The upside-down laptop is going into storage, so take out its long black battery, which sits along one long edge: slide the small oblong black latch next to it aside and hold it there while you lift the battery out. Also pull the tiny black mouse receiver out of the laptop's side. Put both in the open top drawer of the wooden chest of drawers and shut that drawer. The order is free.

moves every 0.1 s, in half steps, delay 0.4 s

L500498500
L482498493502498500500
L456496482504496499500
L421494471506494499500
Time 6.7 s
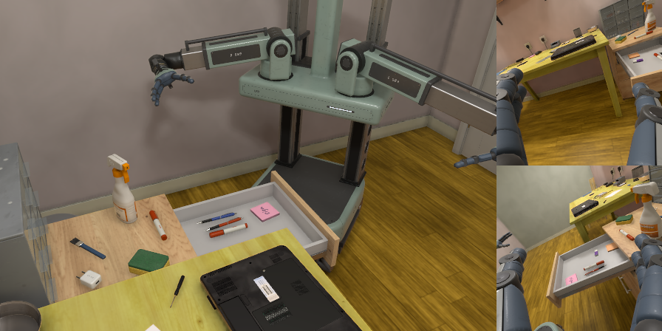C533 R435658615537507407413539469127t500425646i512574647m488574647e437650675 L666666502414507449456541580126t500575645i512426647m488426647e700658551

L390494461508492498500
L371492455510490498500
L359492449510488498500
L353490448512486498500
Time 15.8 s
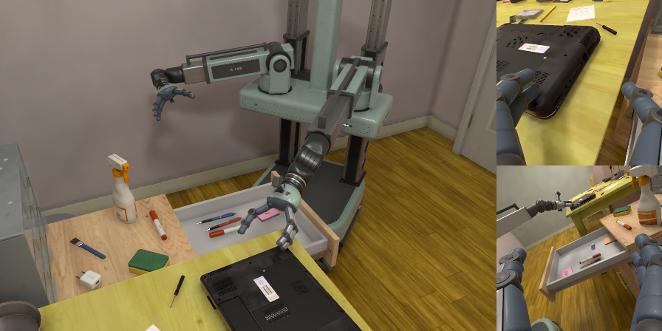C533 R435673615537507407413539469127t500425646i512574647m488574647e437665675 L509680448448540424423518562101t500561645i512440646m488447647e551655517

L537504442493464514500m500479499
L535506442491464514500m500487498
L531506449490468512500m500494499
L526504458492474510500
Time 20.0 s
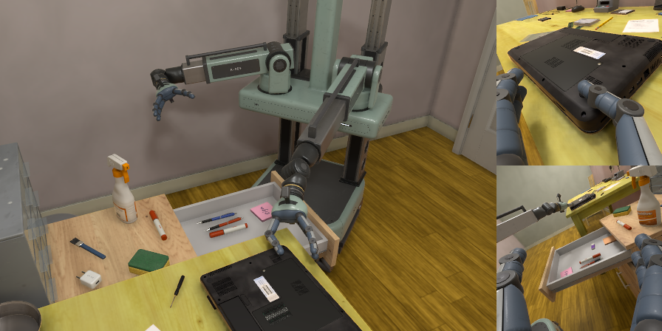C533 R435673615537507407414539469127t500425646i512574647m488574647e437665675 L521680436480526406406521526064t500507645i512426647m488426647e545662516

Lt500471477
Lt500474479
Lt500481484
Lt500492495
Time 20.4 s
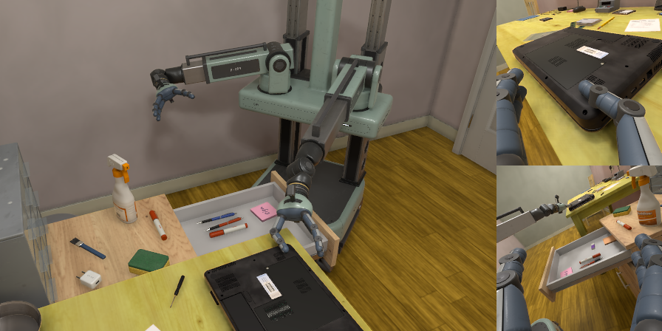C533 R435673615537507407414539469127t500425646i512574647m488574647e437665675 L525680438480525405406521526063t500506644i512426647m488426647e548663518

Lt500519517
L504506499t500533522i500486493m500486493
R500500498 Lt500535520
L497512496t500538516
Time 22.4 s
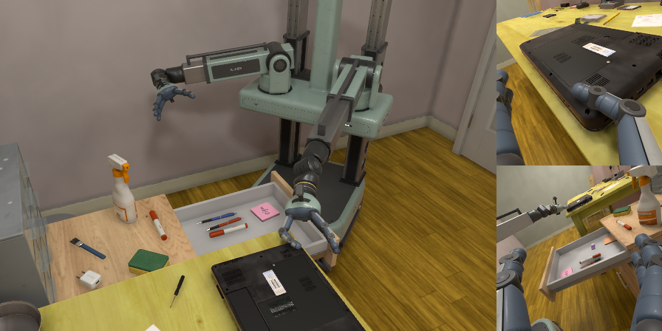C533 R435673616536507407413539469127t500425646i512574647m488574647e437665675 L530681438481527406406521525070t500500636i512412640m488412640e551662518

L510524510t500514510
L508526519t500517508
L503526526t500517504
L498528533t500516500
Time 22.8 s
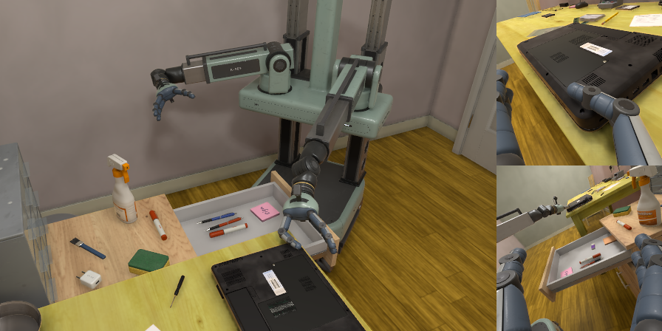C533 R435673616536507407413539469127t500425646i512574647m488574647e437665675 L529681439480527406406521526066t500495638i512412640m488412640e551663519

R499500496 L497528535t500516498
L496528533t500512498
L498528529t500504497
L498526519t500497499
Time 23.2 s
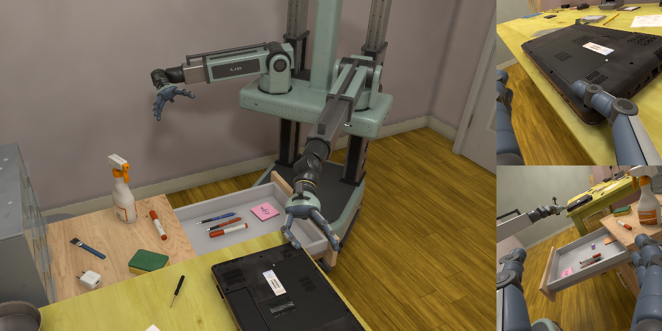C533 R435673616537507407414539469127t500425646i512574647m488574647e437665675 L530680441481526405405521525072t500501643i512412640m488412640e552663521

Lt500492502
L500504500t500489506
R500498500 Lt500490507
Lt500490505
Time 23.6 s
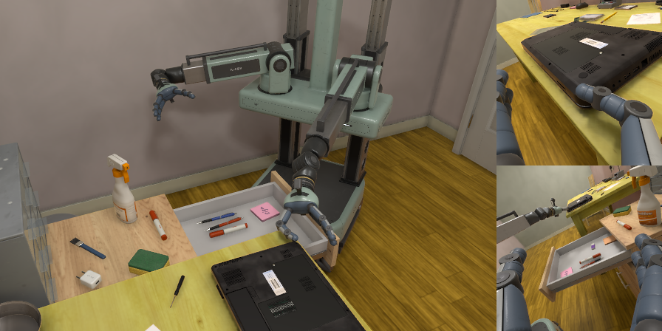C533 R435673615537507407413539469127t500425646i512574647m488574647e437665675 L530682447481526405406521525075t500505635i512412640m488412640e552664527

Lt500501507
L502502502t500542510i500535507m500535507
L506500511t500589499i500525507m500525507
L508502519502502500500t500593498i500508504m500509504
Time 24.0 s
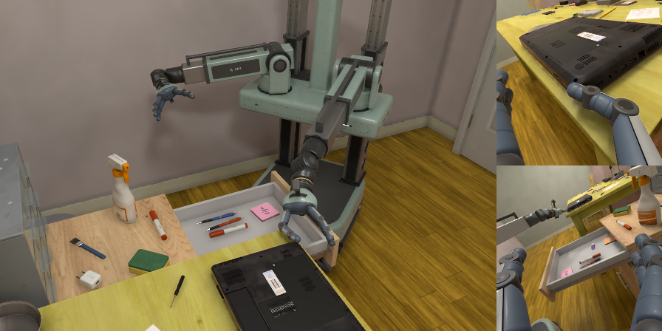C533 R435673615537507407413539469127t500425646i512574647m488574647e437665675 L529684448481527406406522525063t500493638i512412640m488412640e552665528

R500500498 L508502519504506499500t500591485m500491500
L522496516505508497500t500530494
R502498500 L527492515507512496500t500504501m500497500
L531490510509514494500t500489507
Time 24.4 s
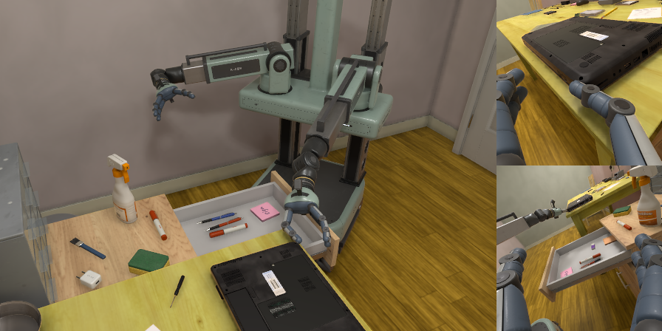C533 R435673615537507407413539469127t500425646i512574647m488574647e437665675 L531683449482527405406522524056t500508645i512435647m488435646e553664529

L530486506509516494500t500490505
L531484504509516494500t500493503
L529484504511518494500
L527488505511518494500
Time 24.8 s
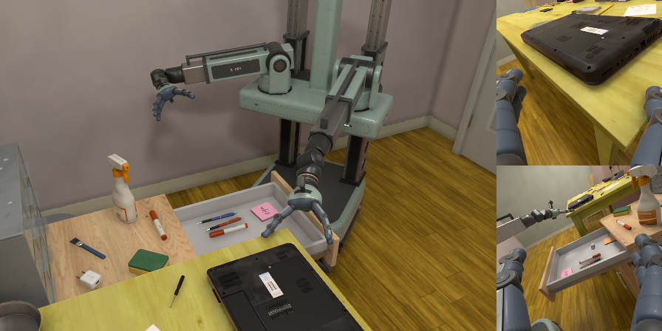C533 R435673615536507407413539469127t500425646i512574647m488574647e437665675 L533683452478530407407522529126t500586640i512426646m488426646e556663531

L524488505509516494500
L519488504505512497500
L511492502504508497500
L504496501502504500500
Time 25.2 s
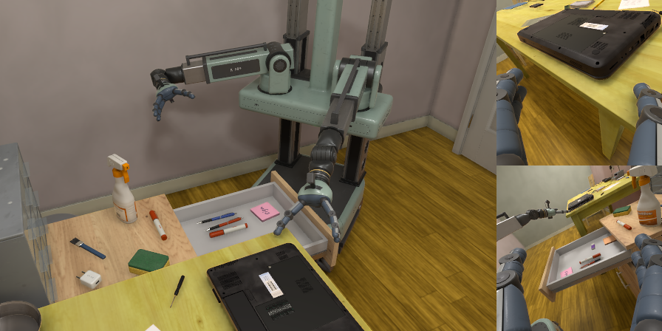C533 R435673615537507407414539469127t500425646i512574647m488574647e437665675 L538682453472536411410523538126t500576645i512426646m488426647e564658530

hold
hold
hold
L493500487
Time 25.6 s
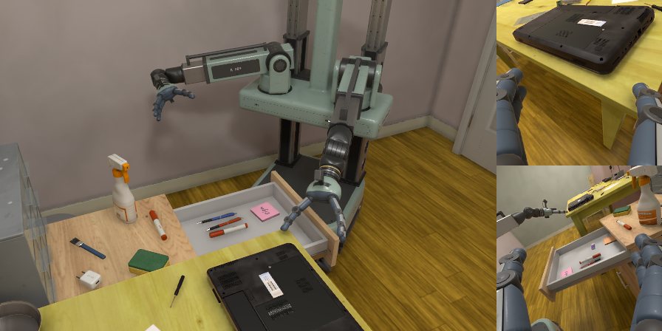C533 R435673615537507407414539469127t500425646i512574647m488574647e437665675 L541680454466540415414524546126t500575645i512426646m488426647e570655529

L487502474
L477504458
L473506448
L473506444
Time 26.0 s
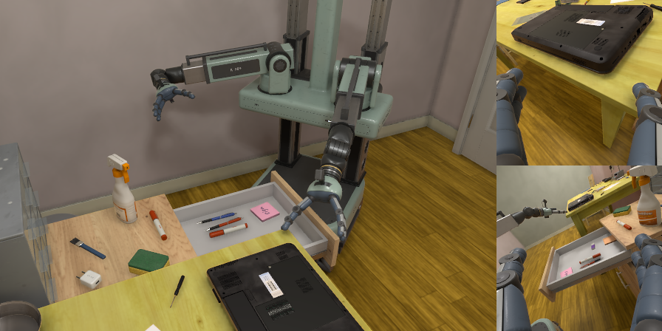C533 R435673615537507407414539469127t500425646i512574647m488574647e437665675 L541680454465541416415523546126t500575645i512426646m488426647e570655529

L477506447
L491504453
L505502462
L523500471
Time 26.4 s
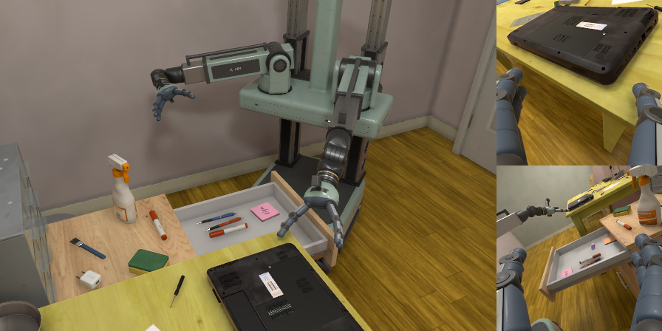C533 R435673615537507407413539469127t500425646i512574647m488574647e437665675 L538681447465541416415523546126t500575645i512426646m488426647e567655523

L534498477500500498500
L543496479497500496500
L548494476496502493500
L552494475496502489500t500491504
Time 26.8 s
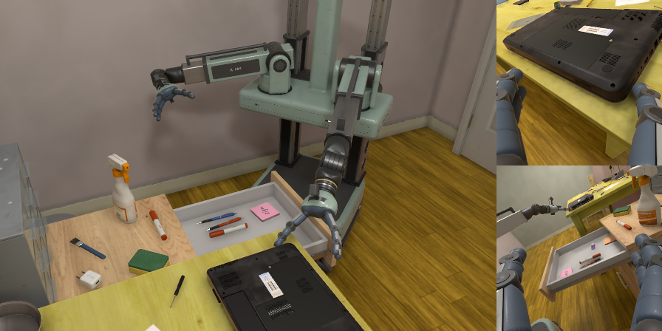C533 R435673615537507407414539469127t500425646i512574647m488574647e437665675 L536682440465541416414523546126t500575645i512426646m488426647e565656515

L555494471495500485500t500486507
L553494469493500485500t500481509
L553494467493500483500t500478510
L553492467493500483500t500475511
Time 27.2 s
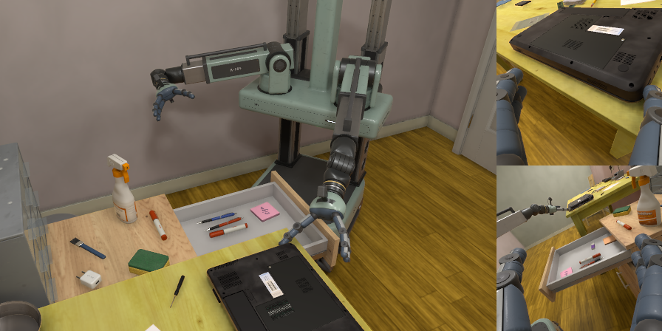C533 R435673615536507407414539469127t500425646i512574647m488574647e437665675 L541681437465541416416525548126t500587639i512426646m488426647e569655513

L550492465492500481500t500474510
L542492467491498484500t500475509
L535494471491496487500t500478508
L522498477494496491500t500487504
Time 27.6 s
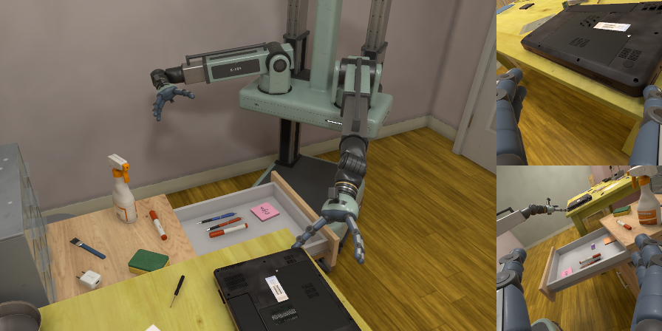C533 R435673615537507407414539469127t500425646i512574647m488574647e437665675 L548680433466541416419531549126t500585641i512426646m488426647e574654509

Lt500508497
Lt500514495
Lt500513496
hold
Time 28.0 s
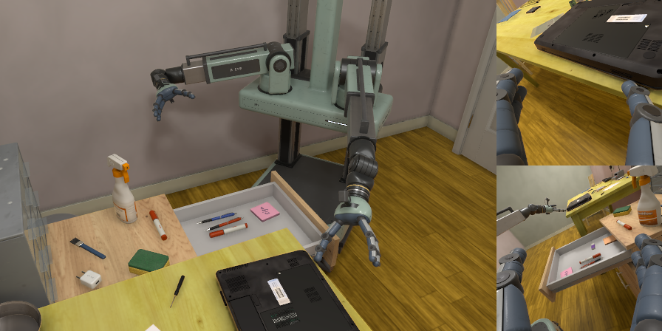C533 R435673615537507407414539469127t500425646i512574647m488574647e437665675 L555679429468541414422540548118t500561650i512426646m488426647e579653506

L500498500t500503499
hold
hold
L500498500
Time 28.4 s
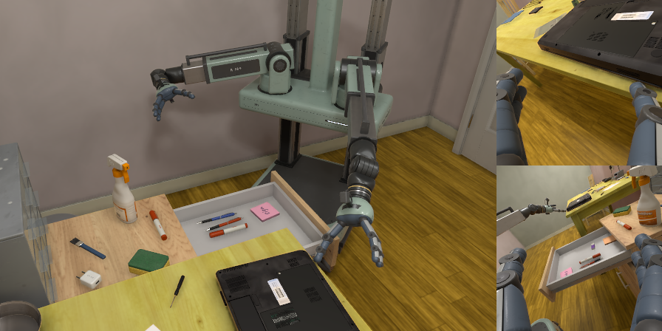C533 R435673615536507407413539469127t500425646i512574647m488574647e437665675 L556678428470541414422541547126t500573646i512426646m488426647e580653505

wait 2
L502482500
L502468502
L496456503500498502500
L488458502499498504500
L470468502498494509500
L456482503496492513500
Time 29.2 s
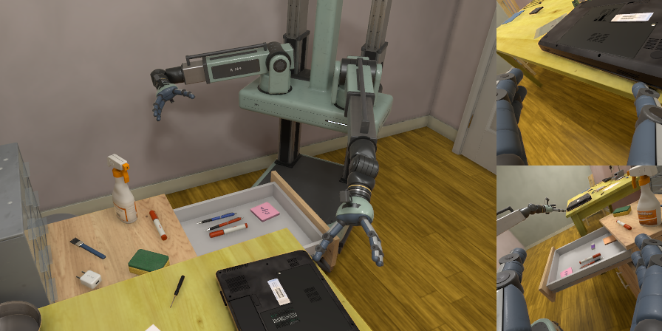C533 R435673615537507407414539469127t500425646i512574647m488574647e437665675 L556677428470541414422541547126t500575646i512426646m488426647e579653505

L442494504497490515500
L433502503497488517500
L429506502498488519500
L429508502496488519500
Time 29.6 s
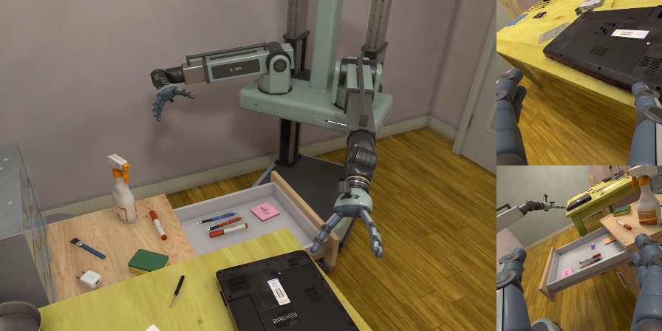C533 R435673615537507407413539469127t500425646i512574647m488574647e437665675 L555671428470540413421540546126t500575646i512426646m488426647e578648506

L429508502496488519500
L429508504496488519500
L435506503497488517500
L445506503497490515500
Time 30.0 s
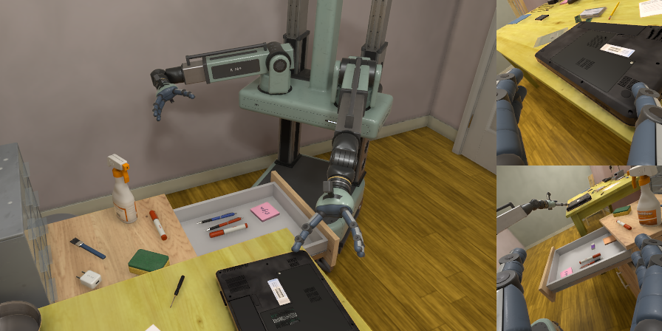C533 R435673615537507407414539469127t500425646i512574647m488574647e437665675 L543671429472535411414532539126t500575646i512426646m488426647e568650507

L465502501
hold
hold
hold
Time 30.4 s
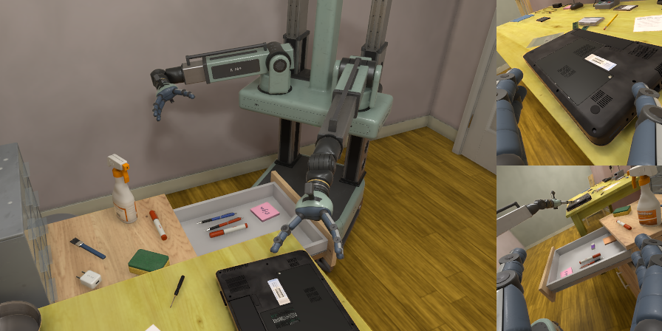C533 R435673615537507407413539469127t500425646i512574647m488574647e437665675 L533673429475531408409525533126t500575646i512426646m488426647e557653508

hold
hold
Lt500497499
L500498500t500486504
Lt500463508
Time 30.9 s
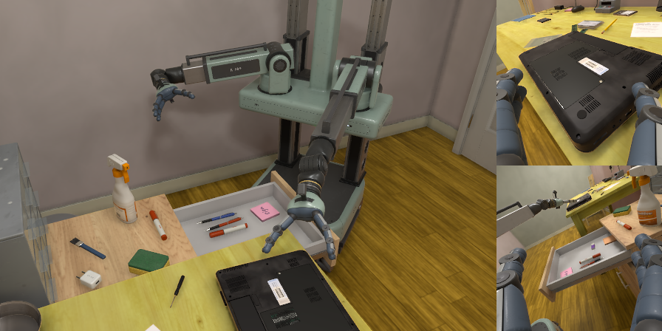C533 R435673615537507407414539469127t500425646i512574647m488574647e437665675 L529673429476529407407521531126t500575646i512426646m488426647e553655509

Lt500462506
Lt500461503
Lt500468498
Lt500475496
Lt500484495
Lt500489494
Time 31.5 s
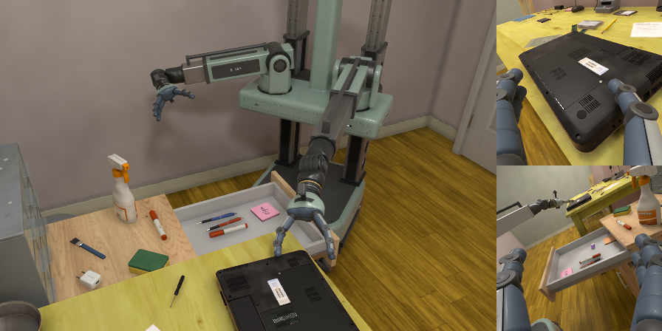C533 R435673615537507407414539469127t500425646i512574647m488574647e437665675 L529673429476529407407521531097t500540653i512426646m488426647e553655509

Lt500490493
Lt500492494
hold
hold
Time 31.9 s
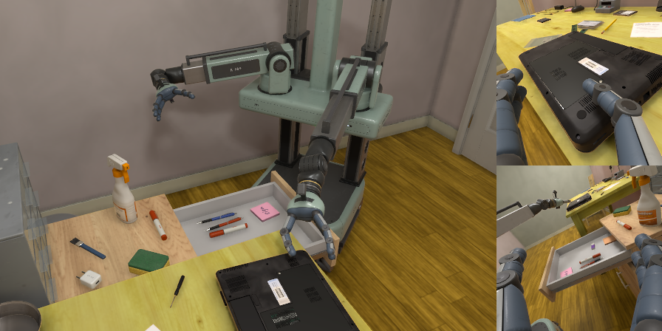C533 R435673615537507407414539469127t500425646i512574647m488574647e437665675 L529673429476529407407521531068t500512649i512426646m488426647e553655509

hold
L498512502
L496524503
L495534505
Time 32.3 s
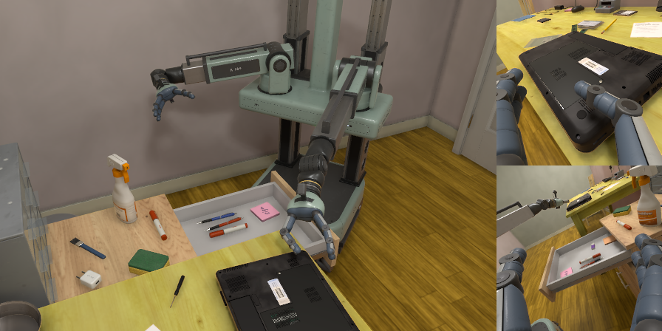C533 R435673615537507407414539469127t500425646i512574647m488574647e437665675 L529673429476529407407521531060t500503642i512426646m488426647e553655509

L495538505
L497534505
L498528502
L502522502
L506518501
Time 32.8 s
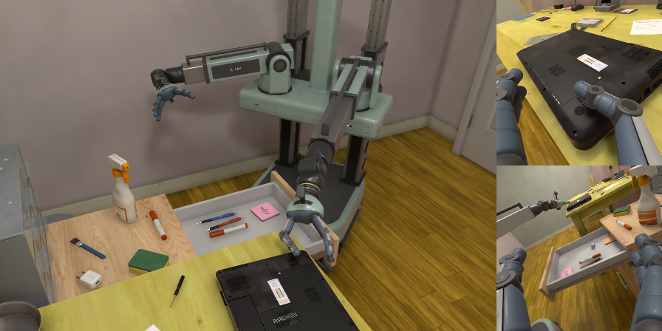C533 R435673615537507407414539469127t500425646i512574647m488574647e437665675 L528676429476529407407521531059t500502642i512426646m488426647e552657509

L515518503
L525518505t500501501
L534518507
L538520509t500501501
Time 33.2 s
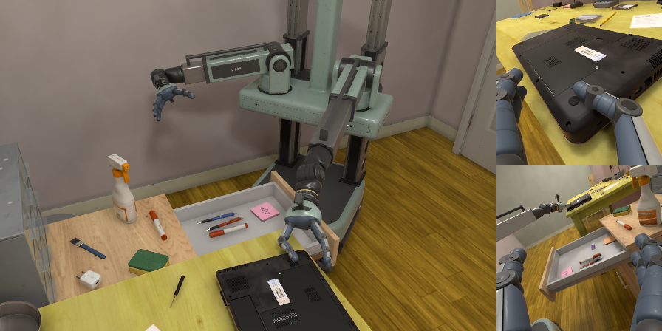C533 R435673615537507407414539469127t500425646i512574647m488574647e437665675 L528680430476529407407521531059t500502642i512426646m488426647e552661510

L542522508t500499500
L544524507t500496498
L546526507t500492495
L549528509t500486491
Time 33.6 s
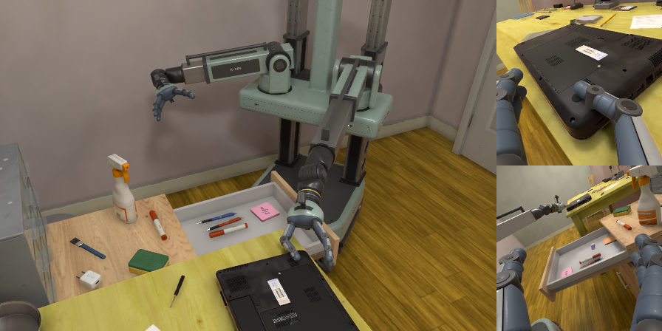C533 R435673615537507407414539469127t500425646i512574647m488574647e437665675 L529680431475528407407521531060t500503643i512426646m488426647e554662510

L553530512t500478486
L551530510t500472481
R502498498 L544530507t500470478
Lt500471476
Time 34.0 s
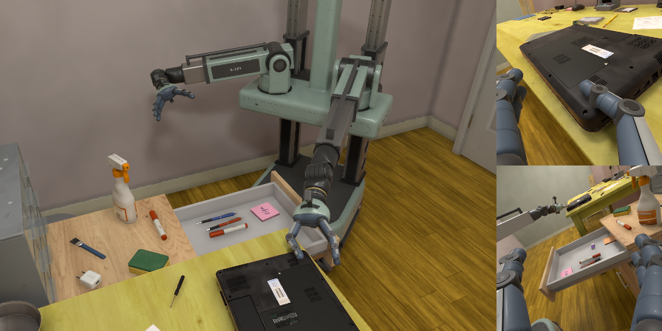C533 R435673615536507407414539469127t500425646i512574647m488574647e437665675 L533680432475527407407521531067t500510646i512426646m488426647e557662512

Lt500476480
Lt500486489
L520518500t500497499
Lt500510508
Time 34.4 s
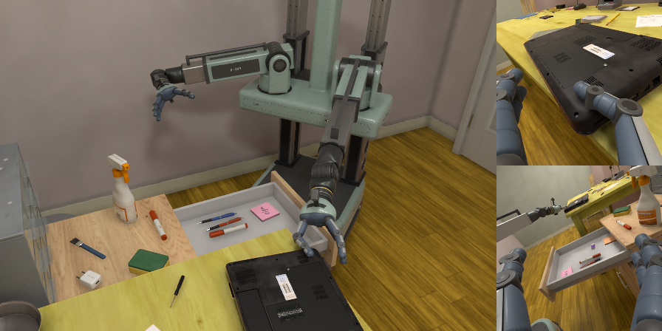C533 R435673615537507407414539469127t500425646i512574647m488574647e437665675 L537681433475527407407520531056t500499640i512426646m488426647e561662513

L522518500t500522513
R502498498 L527518501t500529512
L525518501t500534511
L518514500t500535509
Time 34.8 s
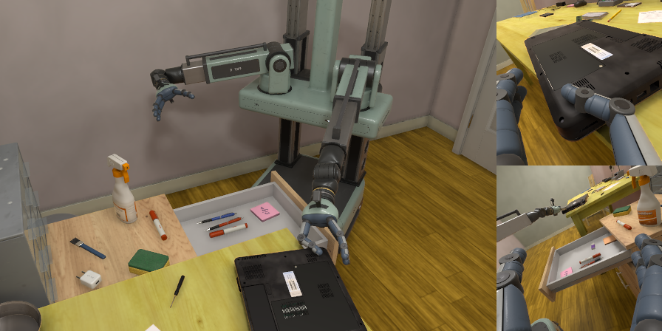C533 R435673615537507407414539469127t500425646i512574647m488574647e437665675 L539681434475528407407521531046t500489634i512426646m488426647e562662513

L509504502t500529507
R499500496 L500490500t500520506
L492476500t500507504
L496462501t500504503
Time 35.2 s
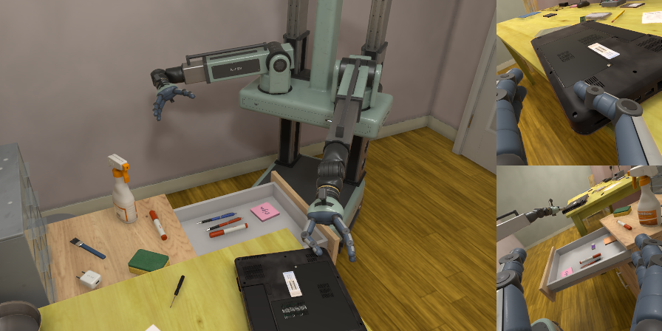C533 R435673615537507407414539469127t500425646i512574647m488574647e437665675 L543680434476528407407521530061t500505642i512426646m488426647e565662514

L502458500t500501502
L504468501
R500498500
hold
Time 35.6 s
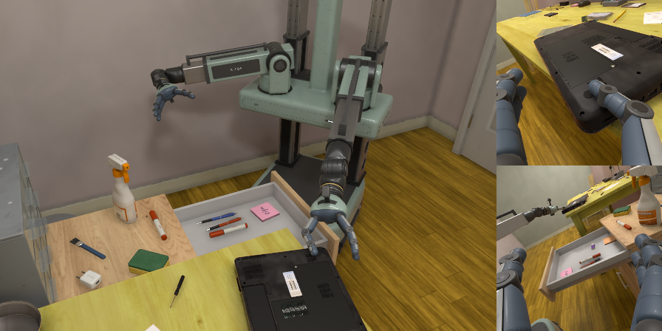C533 R435673615536507407413539469127t500425646i512574647m488574647e437665675 L544679434476529407407521531079t500522648i512426646m488426647e566659515

hold
hold
L505498505497506496500t500509497i500506500m500506500
L510498508496512491500t500515495i500512500m500512500
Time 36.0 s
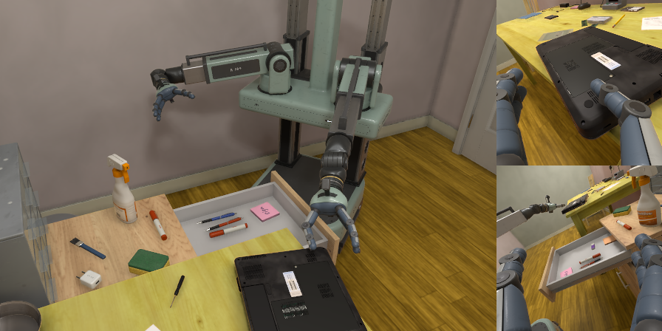C533 R435673615536507407413539469127t500425646i512574647m488574647e437665675 L544674435476529407407521531080t500523650i512426646m488426647e566655515

L517498513493520483500i500512500m500512500
L518498517492524479500t500514498i500511500m500511500
L520498520491528475500i500511500m500511500
L522498520489528476500t500505500i500511500m500511500
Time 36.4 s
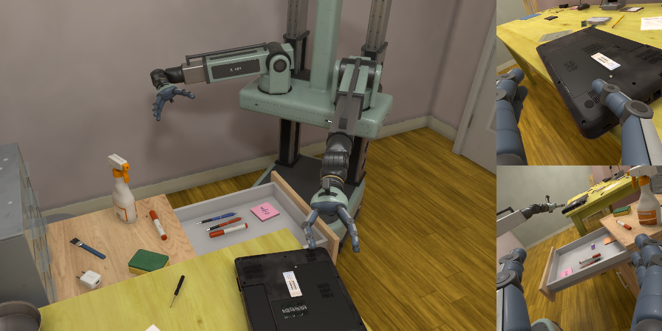C533 R435673615537507407414539469127t500425646i512574647m488574647e437665675 L544673435475529408408522532080t500527649i512429647m488429647e566655515

L522496520489530476500t500501500i500511500m500511500
L522496520489530476500t500499500i500511500m500511500
L520494520489530476500t500498500i500512500m500511500
L520494520489530474500t500509500i500511500m500511500
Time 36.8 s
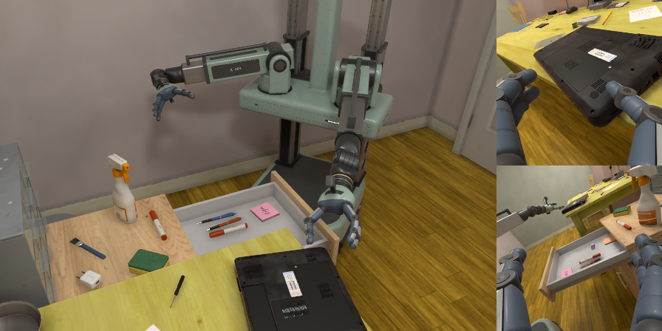C533 R435673615537507407414539469127t500425646i512574647m488574647e437665675 L547673438466529410416534542081t500542646i512444647m488444647e573655516

L520494520487530474500t500496499i500507499m500507499
L520496518487530474500t500501500i500504500m500504500
L518498517485530476500t500495499i500505499m500505499
L515502515483528475500t500479496i500518497m500519497
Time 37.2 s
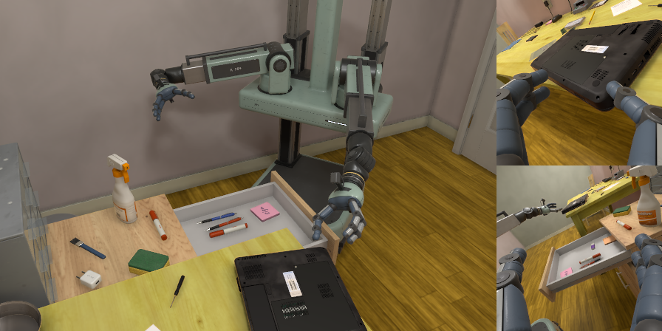C533 R435673615537507407414539469127t500425646i512574647m488574647e437665675 L550673441456529415430548553068t500542646i512457647m488457647e581655517

L512508510479526476500t500494500i500504500m500504500
L507514507473524475500t500499501i500496501m500496501
L507520503469522476500
L504522501465522476500
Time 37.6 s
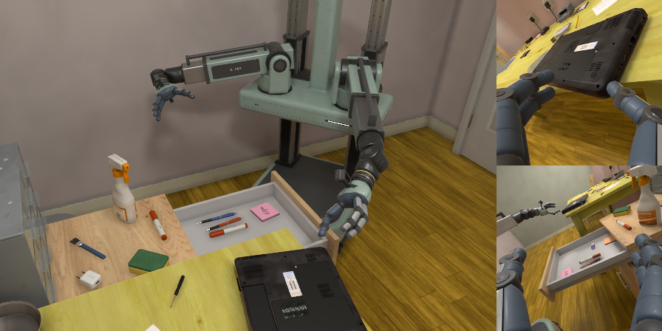C533 R435673615537507407414539469127t500425646i512574647m488574647e437665675 L553672444446529421447561559061t500542645i512464646m488464646e588654517

L504522499464522475500t500502500
L502522500462522475500
L502522500464522475500
L502522500463522477500
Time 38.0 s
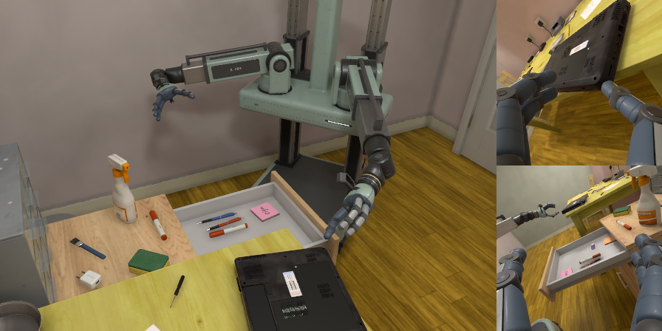C533 R435673615537507407414539469127t500425646i512574647m488574647e437665675 L554675446440526424464576555055t500537646i512464647m488464647e593657517

L502522500465522476500
L502524500465522476500
L502522500464522475500
L504520499465522476500
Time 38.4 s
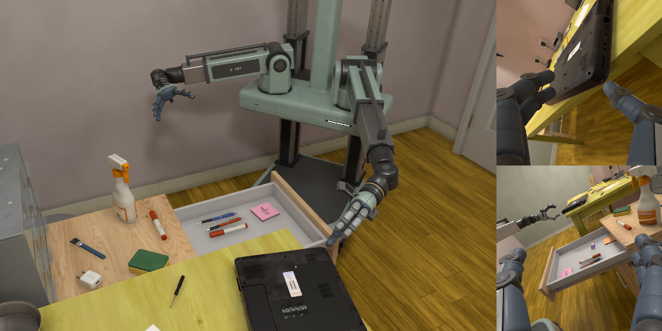C533 R435673615537507407413539469127t500425646i512574647m488574647e437665675 L554678446434519428481589541058t500538646i512463647m488463647e596663515

L502518500467520478500
L502516500472516483500
L500510500481512487500
L502506500491506494500
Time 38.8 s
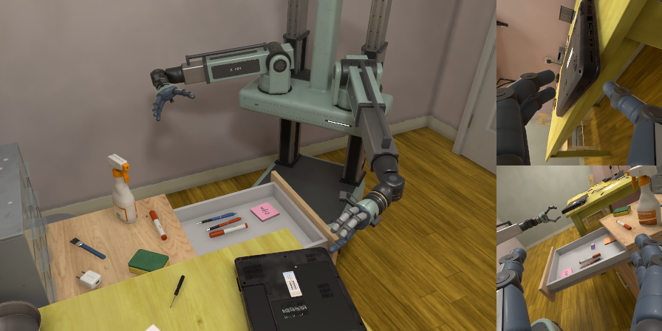C533 R435673615537507407413539469127t500425646i512574647m488574647e437665675 L554682446427515433498597523058t500538646i512463647m488463647e600669512

hold
hold
L500498500
hold
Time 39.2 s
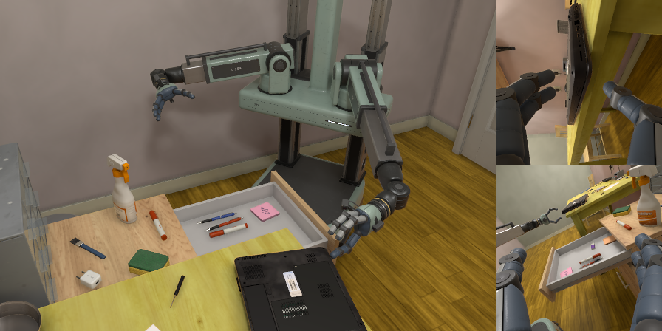C533 R435673615537507407413539469127t500425646i512574647m488574647e437665675 L554685446423512438509599509058t500538646i512463647m488463647e602673509

L495498497t500495500i500505500m500505500
L488500490
L478502484t500495500i500505500m500505500
L473504479t500494500i500505500m500505500
L469504476t500494500i500505500m500505500
L466504474t500494500i500505500m500505500
